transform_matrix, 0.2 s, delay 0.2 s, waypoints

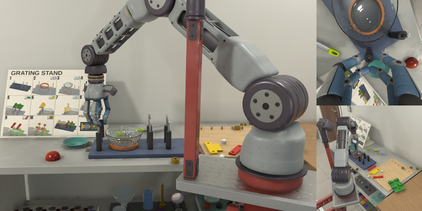R 464 641 937, -1 0 -100, -100 8 0, 14, tips 19 -14 146, 18 16 146, -18 6 143, -18 -6 143. Base. Camera -582 -46 1281, 90 38 -22, 39 -92 0
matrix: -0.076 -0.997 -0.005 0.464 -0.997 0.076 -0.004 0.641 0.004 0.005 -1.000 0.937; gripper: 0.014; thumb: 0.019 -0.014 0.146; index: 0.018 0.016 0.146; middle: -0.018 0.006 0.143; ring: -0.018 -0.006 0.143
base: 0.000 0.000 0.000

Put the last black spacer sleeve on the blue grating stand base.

matrix: -0.076 -0.997 -0.004 0.464 -0.997 0.076 -0.002 0.641 0.002 0.004 -1.000 0.913; gripper: 0.000; thumb: 0.019 -0.015 0.146; index: 0.018 0.015 0.147
